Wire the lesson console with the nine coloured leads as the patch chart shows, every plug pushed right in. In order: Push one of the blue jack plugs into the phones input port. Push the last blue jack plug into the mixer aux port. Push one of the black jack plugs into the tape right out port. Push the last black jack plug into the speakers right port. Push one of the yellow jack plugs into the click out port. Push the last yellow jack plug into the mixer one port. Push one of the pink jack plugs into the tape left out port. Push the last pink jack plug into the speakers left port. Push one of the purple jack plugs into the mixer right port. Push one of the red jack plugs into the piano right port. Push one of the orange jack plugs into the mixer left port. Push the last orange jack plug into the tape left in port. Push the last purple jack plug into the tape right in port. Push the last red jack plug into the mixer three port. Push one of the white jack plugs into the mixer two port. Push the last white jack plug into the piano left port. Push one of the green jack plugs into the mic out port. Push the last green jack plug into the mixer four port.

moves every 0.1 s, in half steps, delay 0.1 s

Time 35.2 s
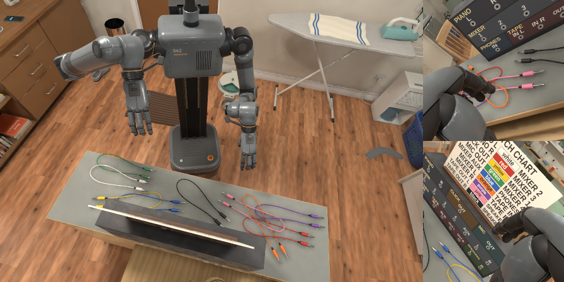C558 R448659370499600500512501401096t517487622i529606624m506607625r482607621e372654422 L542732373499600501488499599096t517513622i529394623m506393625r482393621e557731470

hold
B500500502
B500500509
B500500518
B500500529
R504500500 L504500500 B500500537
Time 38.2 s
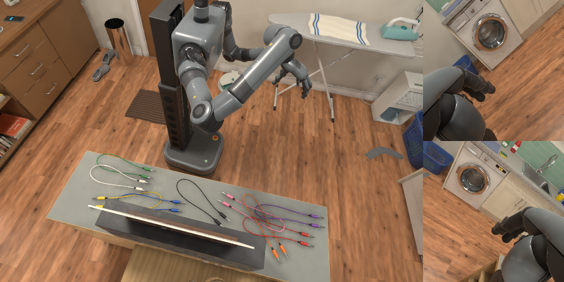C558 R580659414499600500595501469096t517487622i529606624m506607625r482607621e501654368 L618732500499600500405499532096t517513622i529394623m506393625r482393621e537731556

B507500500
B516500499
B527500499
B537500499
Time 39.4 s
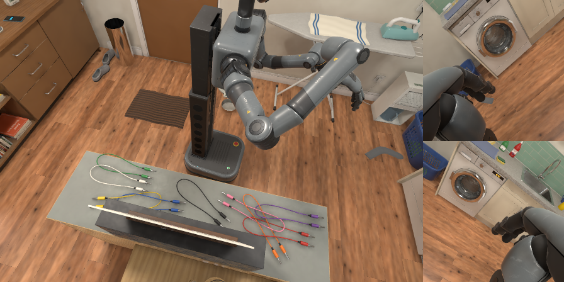C558 R631659398499600500595501469096t517487622i529606624m506607625r482607621e555654350 L670732483499600500405499532096t517513622i529394623m506393625r482393621e591731538

B562500500
B556500499
B549500499
B541500500
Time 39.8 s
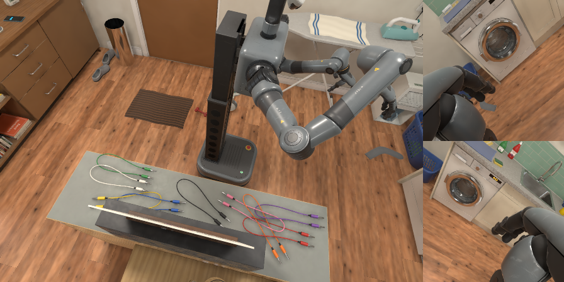C558 R656659389499600500595501469096t517487622i529606623m506607625r482607621e579654342 L694732475499600500405499532096t517513622i529394623m506393625r482393621e615731530

B532500500
B522500500
B512500500
B504500497
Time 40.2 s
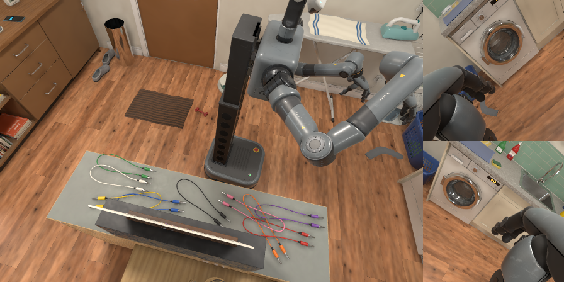C558 R668659386499600500595501469096t517487622i529606623m506607625r482607621e587654339 L706732471499600500405499532096t517513622i529394623m506393625r482393621e624731527

B500500489
B499500477
B500500463
R499502494 L500500496 B500500452
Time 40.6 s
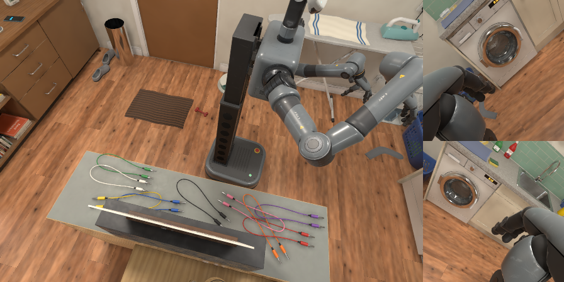C558 R664658382499600500594500465096t517487622i529606623m506607625r482607621e581654338 L706731466499600499407500536096t517513622i529394623m506393625r482393621e628731524

L499500494 B500500442
L498500496 B500500435
B500500429
R497498501 B500500425
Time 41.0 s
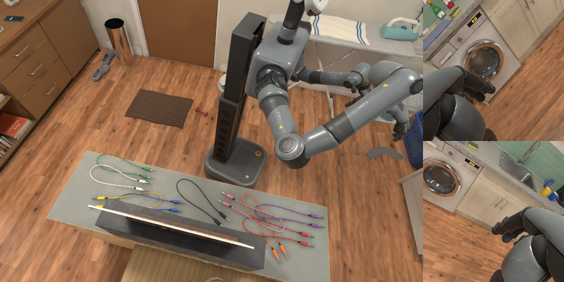C558 R647659365499600500586501449096t517487622i529606623m506607625r482607621e556654338 L703732440499600500414499552096t517513622i529394623m506393625r482393621e637731511

B500500422
B500500421
B500500422
L498498499 B500500426
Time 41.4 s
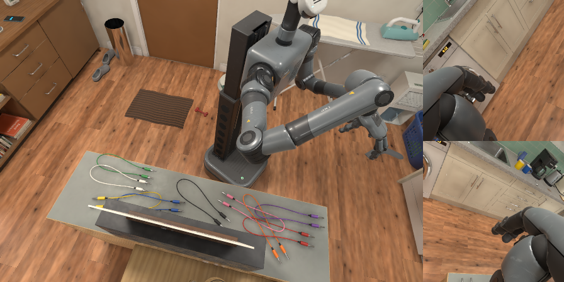C558 R621659350499600500572501430096t517487622i529606623m506607625r482607621e526654344 L693732410499600500428499570096t517513622i529394623m506393625r482393621e645731494

B500500431
B500500439
L501500503 B500500448
B500500459
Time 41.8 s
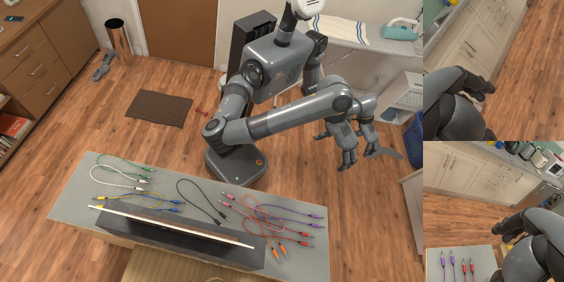C558 R597659341499600500557500418096t517487622i529606623m506607625r482607621e503654354 L679731386499600500444499583096t517513622i529394623m506393625r482393621e649731479

L503500502 B500500471
R503500502 L503500502 B500500483
R506500502 L505500503
hold
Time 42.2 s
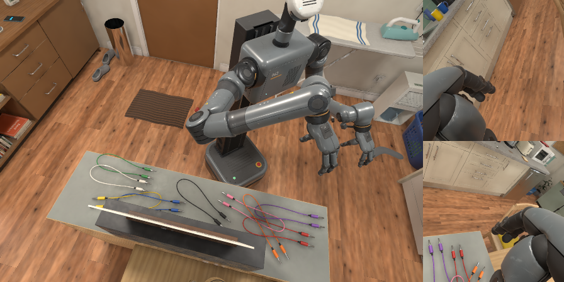C558 R587659340500600500550500413096t517487622i529606623m506607625r482607621e497654358 L672731378499600500450499587096t517513622i529394623m506393625r482393621e649731474

L502502501
hold
hold
hold
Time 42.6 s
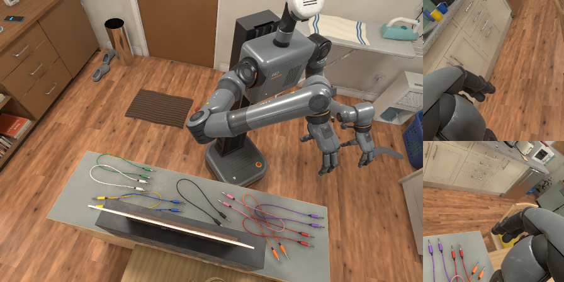C558 R587659340499600500550501413096t517487622i529606623m506607625r482607621e497654357 L673732378499600500450499587096t517513622i529394623m506393625r482393621e649731474

Rm500497500
Rm500480498r501487501
Rm500453484r503461495
Ri500499500m500445461r505440469
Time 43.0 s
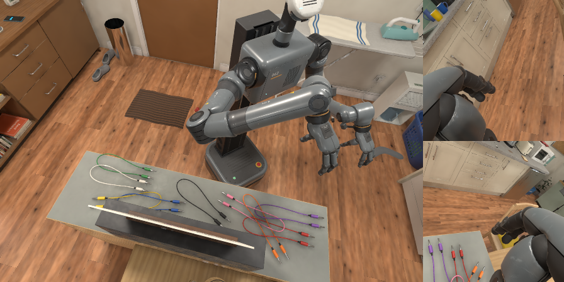C558 R587659340499600500550501413096t517487622i529606623m506600624r482604622e497654357 L673732378499600500450499587096t517513622i529394623m506393625r482393621e649731474

Rm500461456r504450452
Rm500485468r501476454
hold
hold
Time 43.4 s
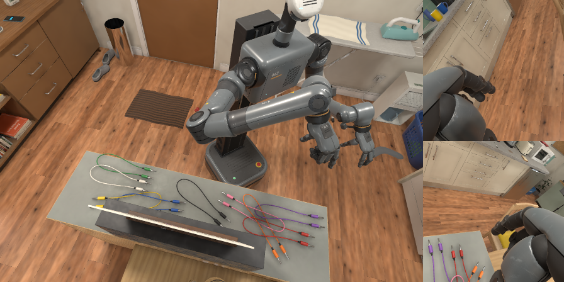C558 R587659340499600500550501413071t517487622i529605624m506545579r487540576e497654357 L673732378499600500450499587096t517513622i529394623m506393625r482393621e649731474

Rr500500497
R502500501r500500499
R507502504502500497500
R513506509507500493500
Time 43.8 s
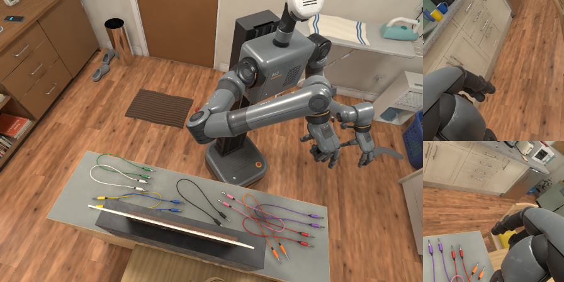C558 R588659340500600501550501413071t517487622i529605624m506544575r487540567e497654357 L673732378499600500450499587096t517513622i529394623m506393625r482393621e649731474

R523512512511500486500e500508500
R533514519517500480500e497510501
R539514528522500476500e501516498
R546514532528500471500e501524498
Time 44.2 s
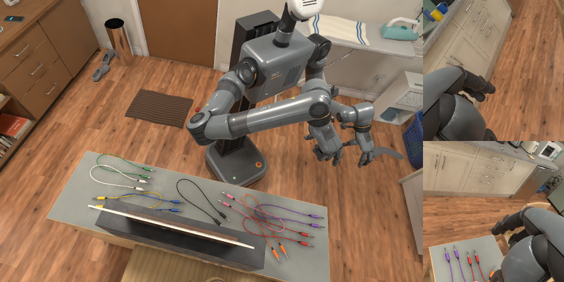C558 R595662344513598513550504414071t517487622i529605624m506544575r487540567e498656357 L673732378499600500450499587096t517513622i529394623m506393625r482393621e649731474

R553512539534502465500e498528499
R556508546542504460500e500536500
R559500550551508457500e499536502
R559492550560510455500e498538503
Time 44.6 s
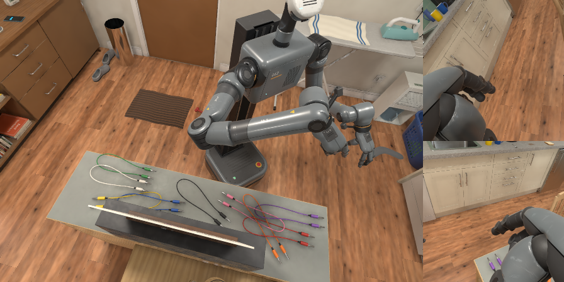C558 R606663353536586536551514415071t517487622i529605624m506544575r487540567e498661357 L673732378499600500450499587096t517513622i529394623m506393625r482393621e649731474

R557482548568514453500e497544505
R551470542579518451500e497552508
R545456529589520450500e498554511
R539446513598524451500e494552513
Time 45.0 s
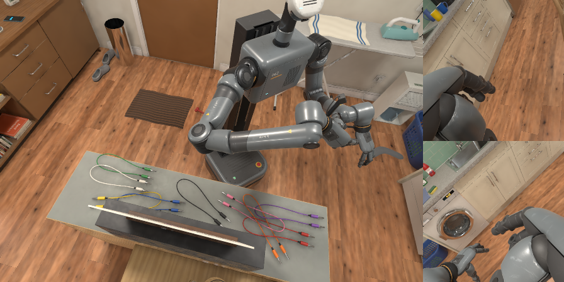C558 R621655365567532567551545427071t517487622i529605624m506544575r487540567e498673358 L673732378499600500450499587096t517513622i529394623m506393625r482393621e649731474

R529440495609526453500e495556516
R519438479617526454500e495556518
R507440464624526456500
R499450454626522460500
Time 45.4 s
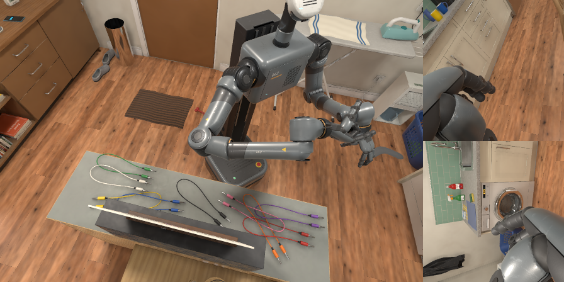C558 R626639360577455545560574469071t517487622i529605624m506544575r487540567e497684362 L673732378499600500450499587096t517513622i529394623m506393625r482393621e649731474

R490462446626516460500
R483476441626512460500
R476492437629508459500
R470510433631506456500
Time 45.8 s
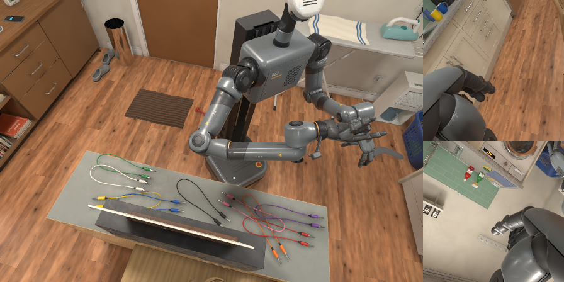C558 R622632345560424475579554528071t517487622i529605624m506544575r487540567e497694366 L673732378499600500450499587096t517513622i529394623m506393625r482393621e649731474

R466530431633504452500e505550529
R462548433631502448500e504548531
R460564441628504445500e503546533
R460580448627506444500e503544533
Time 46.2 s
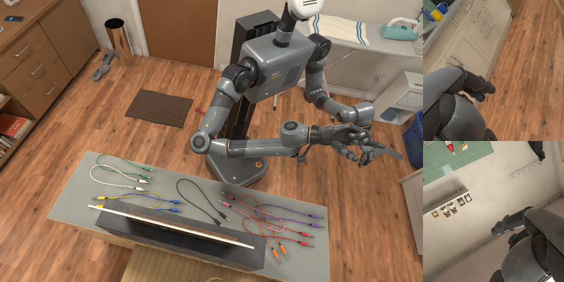C558 R614643328538465414587481546071t517487622i529605624m506544575r487540567e497704373 L673732378499600500450499587096t517513622i529394623m506393625r482393621e649731474

R459592460622508440500e503542535
R459600471618512438500e502540537
R460606484614518438500e502536537
R460608496608524439500e502532537
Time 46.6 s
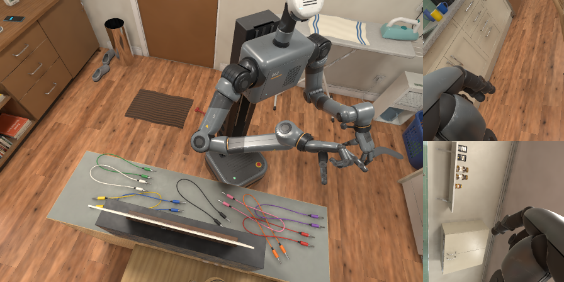C558 R605667321530534411566425494071t517487622i529605624m506544575r487540567e498712381 L673732378499600500450499587096t517513622i529394623m506393625r482393621e649731474

R461608506602528442500e502530537
R461604513593532444500e501526536
R461600516585536450500e498522532
R460594515576540456500e496516528
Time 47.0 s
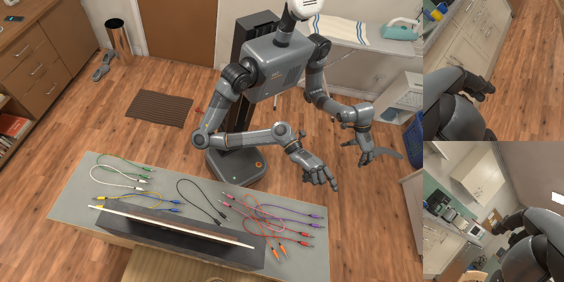C558 R597691324537574444526434430071t517487622i529605624m506544575r487540567e497718389 L673732378499600500450499587096t517513622i529394623m506393625r482393621e649731474

R460586515566542460500e493512526
R459578512559542464500e489506524
R459572509550542470500e487504520
R458566506542542475500e486502517
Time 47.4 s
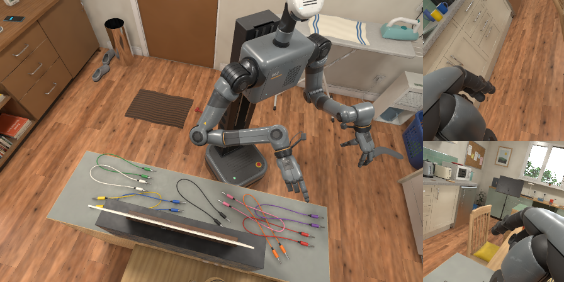C558 R588709327545583468486471405071t517487622i529605624m506544575r487540567e494720395 L673732378499600500450499587096t517513622i529394623m506393625r482393621e649731474

R460560507536542478500e487500516
R461552508531540482500e489500514
R464548508527536484500e490500512
R469540508523532486500e491500511
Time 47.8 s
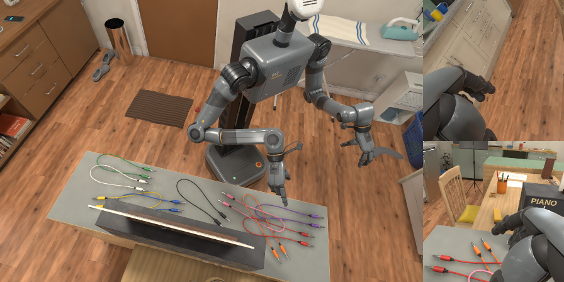C558 R580721329550583474456498410071t517487622i529605624m506544575r487540567e492720398 L673732378499600500450499587096t517513622i529394623m506393625r482393621e649731474

R471534508518528490500e492498509
R476528508514524493500e495498508
R480522506512520496500e497500505
R485516505509514497500e498500503
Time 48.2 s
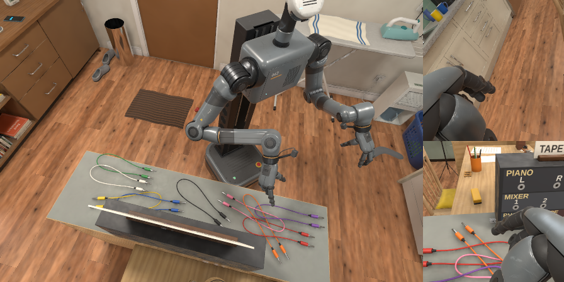C558 R575728330550583475441512420071t517487622i529605624m506544575r487540567e490720400 L673732378499600500450499587096t517513622i529394623m506393625r482393621e649731474

R491510503507508497500e498500503
R496504502503504499500e499500502
R499500502500502500500
R500500500
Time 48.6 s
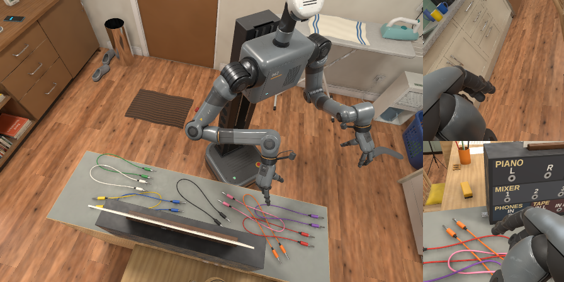C558 R573729331550583475437515423071t517487622i529605624m506544575r487540567e490720401 L673732378499600500450499587096t517513622i529394623m506393625r482393621e649731474

hold
hold
R488502500t500505501i499490501
R471506500500498500500t500510502i499485502
R442510501500494500500t500511501i499485501
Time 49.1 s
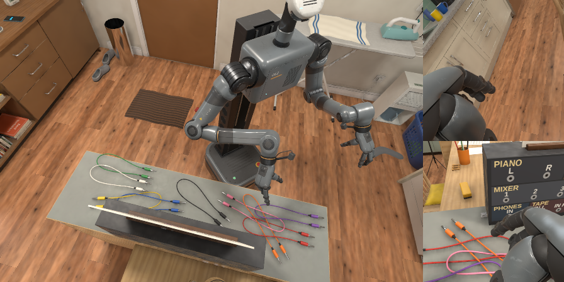C558 R571730331550583475438515423061t517492623i528596625m506544575r487540567e487719403 L673732378499600500450499587096t517513622i529394623m506393625r482393621e649731474

R419516500500492500500t500513500i499487500e431466563
R405520500500492500500t500512500i499489500e427456577
R398520499500492500500t500512500i499489500e435452586
R396520499499492502500t500514500i499488500e447448590
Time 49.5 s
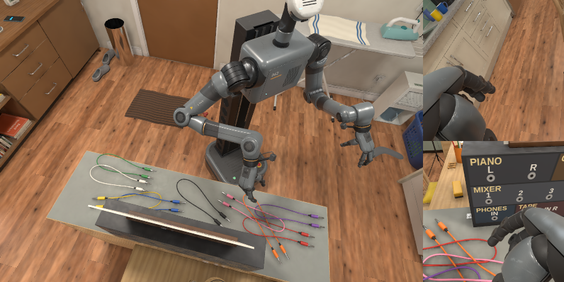C558 R551734331552583479443515419038t517507624i527580625m506544575r487540567e473710419 L673732378499600500450499587096t517513622i529394623m506393625r482393621e649731474

R397522501499492502500t500512500i499488500e458450584
R397522501499492502500t500509500i499489500e466450578
R396522499500492500500t500507500i500494500e473450571
R396522499500492500500t500508500i500497500e478450560
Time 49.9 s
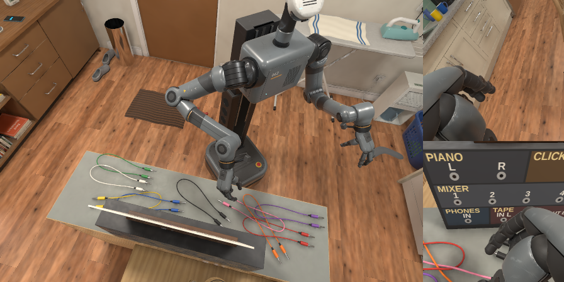C558 R529738330553583482448515416019t517520624i525567625m506544575r487540567e465699436 L673732378499600500450499587096t517513622i529394623m506393625r482393621e649731474

R396524499499492502500t500503499i500494498e480448549
R397522501499492502500t501517496i498480493m500499497r500500498
R397522501502492501500t500503500i500501500m500499500r500499500e489460531
R397522501502492501500t501509498i500495498m500500499r500500499e502488530
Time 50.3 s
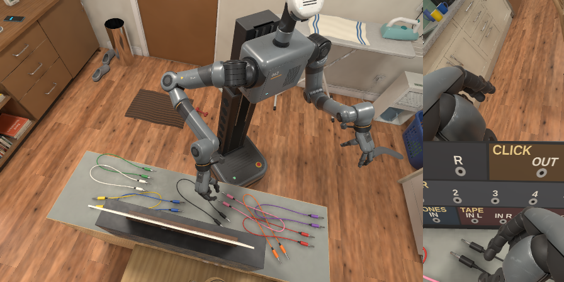C558 R510742330554583485453514413002t518531622i524554621m506544574r487540566e461690443 L673732378499600500450499587096t517513622i529394623m506393625r482393621e649731474

R397522501500492500500t499495502i501511503m500500501r500500501e512510526
R396522502500492500500e514520519
R396522502502492501500e516528508
R397524501502492501500e512526496
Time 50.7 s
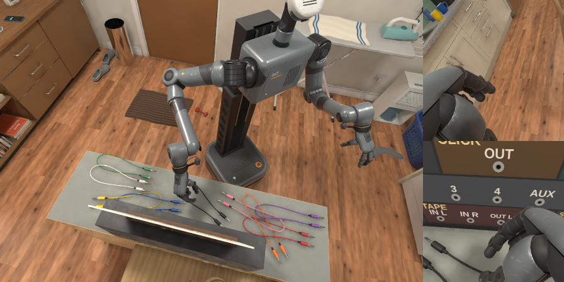C558 R484748330555583488459515410010t517528624i525565624m506544575r487540567e464692449 L673732378499600500450499587096t517513622i529394623m506393625r482393621e649731474

R402524501502492501500e510528488
R407526500500492500500e505522482
R418530502500492500500e499510476
R435534501
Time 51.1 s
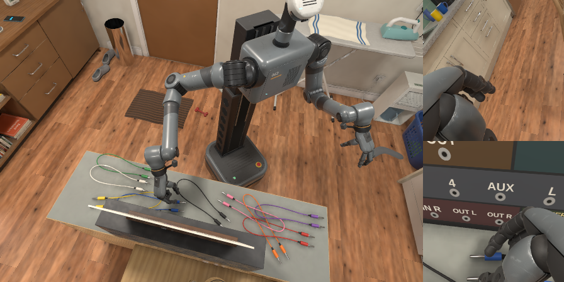C558 R464753329556582491464515408011t517527624i525565625m506544575r487540567e465696445 L673732378499600500450499587096t517513622i529394623m506393625r482393621e649731474

R454534501
R473528502
R486518500
R494508501
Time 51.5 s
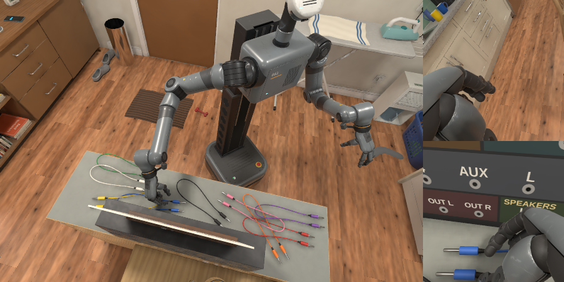C558 R457759329555583492464515408011t517527624i525565625m506544575r487540567e465698441 L673732378499600500450499587096t517513622i529394623m506393625r482393621e649731474

hold
R500500500
R500500500500498500500
hold
hold
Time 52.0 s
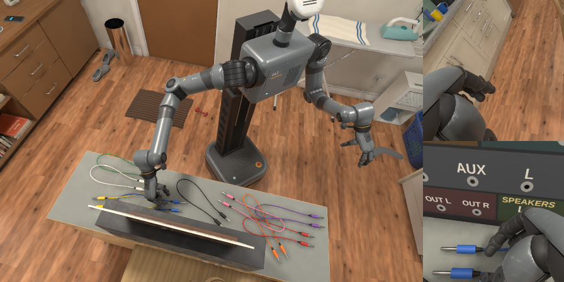C558 R457760329555583492465514407011t517527624i525565625m506544575r487540567e465698441 L673732378499600500450499587096t517513622i529394623m506393625r482393621e649731474

R506506499t500503500i500499501
R511512498500498500500t500504499i500499500
R518520497500496500500t501508498i500494498m500500498r500500498
R521524497500494500500t500501500i500498500m500501500r500501500
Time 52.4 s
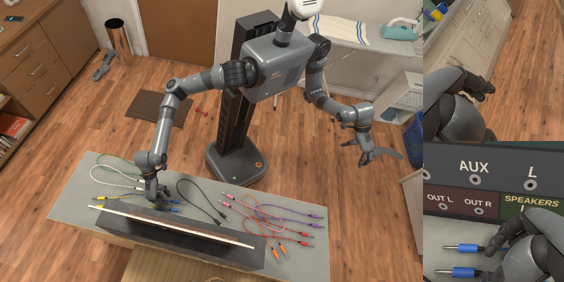C558 R459761329555583493466514407007t517530623i525564625m506544575r487540567e465699440 L673732378499600500450499587096t517513622i529394623m506393625r482393621e649731474

R518524497t500503499i499496499m500500499r500500499
R516522498500498500500t500506499i499493499m500500497r500500497
R511518498t500497501i500502501m500500501r500500501
R507516500t500496501i501504501r500500502
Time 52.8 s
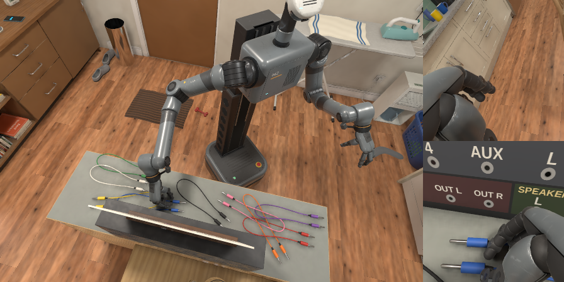C558 R462766329556583494468515406000t517535622i524557624m506544572r487540564e467701439 L673732378499600500450499587096t517513622i529394623m506393625r482393621e649731474

R506512502t500494501
R504508500t500498500
hold
Ri500503501
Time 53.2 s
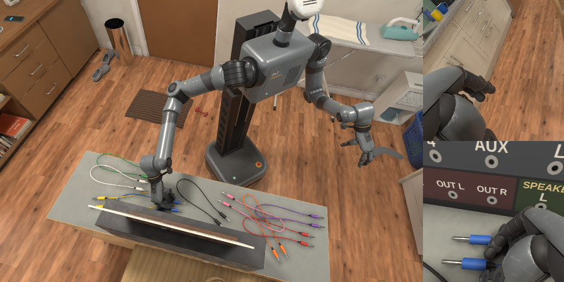C558 R463768328555583494468514406006t517530623i525561624m506544575r487540567e467702439 L673732378499600500450499587096t517513622i529394623m506393625r482393621e649731474

Rt500502500i500501501
Rt500504500i500498501
hold
R503508502t500504500i500497500
Rt500501500i500499500
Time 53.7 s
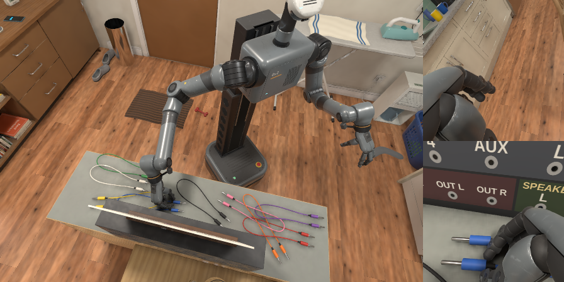C558 R463768328555583493468514406003t517532623i525559625m506544575r487540567e467702439 L673732378499600500450499587096t517513622i529394623m506393625r482393621e649731474

Rt500505498i499496498m500500499r500500499
Rt500508497i499492497m500500497r500500497
Rt501509497i499491496
Rt500505499i499496499m500500497r500500497
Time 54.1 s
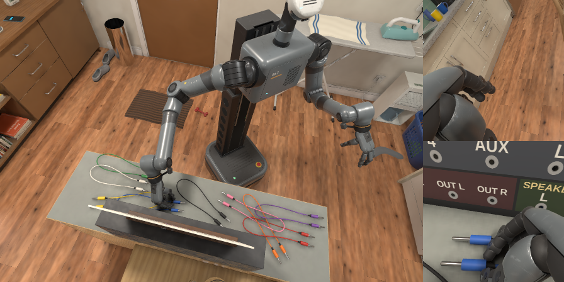C558 R463768329555583494468514406001t517534623i524558624m506544573r487541565e467702439 L673732378499600500450499587096t517513622i529394623m506393625r482393621e649731474

Rm500500497r500500497
Rm500500497r500500497
Ri500498499m500500497
Rt500504499r500501498
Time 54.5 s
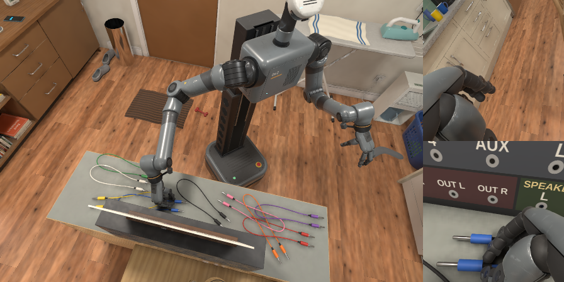C558 R463768329556583494468514406000t518535623i524555623m506544569r487541561e467702439 L673732378499600500450499587096t517513622i529394623m506393625r482393621e649731474

Rt500503500i500499500r500501499
R501506498t500501500m500500501r500500501
R501504498t500499500i500501500r500499501
R501502498t500498500i500502500
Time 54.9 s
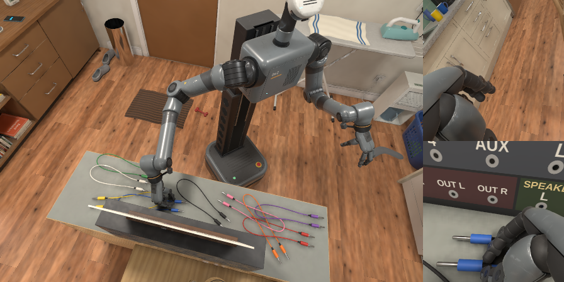C558 R463768329556583494468515406000t518535623i524555623m506544568r487541560e467702439 L673732378499600500450499587096t517513622i529394623m506393625r482393621e649731474

R503500499t500498500i500503500
R502498501t500497500i500503500
R500494500t500495500i501504500
R497492501500500500500i501504501m500500501r500500501
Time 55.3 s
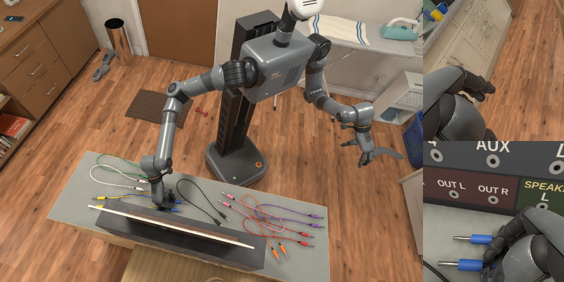C558 R464768328556583494469515406002t518532623i524558623m506544569r487540561e467702439 L673732378499600500450499587096t517513622i529394623m506393625r482393621e649731474

R494490501t499497500i500505501m500500503r500500503
R487484501t499498500i500505501m500500504r500500504
R483476501t499498501m500500504r500500504
R480474501m500500503
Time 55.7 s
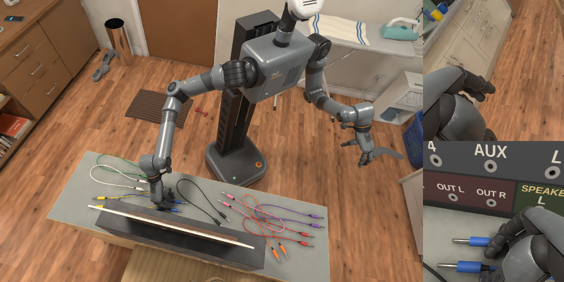C558 R462765329556583494469515406009t517529623i525564624m506544572r487540565e466700440 L673732378499600500450499587096t517513622i529394623m506393625r482393621e649731474

R482474503
R486482503i500501500
R492488502
R496494500
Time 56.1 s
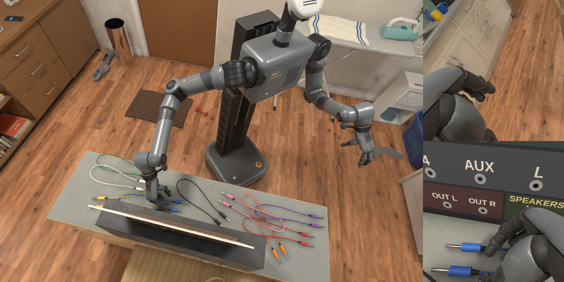C558 R458760329556583494469515406011t517527624i525565625m506544574r487540566e465698440 L673732378499600500450499587096t517513622i529394623m506393625r482393621e649731474

hold
R500500500
hold
R502502501t500503500i500499501
R508508498t500503499i500499500
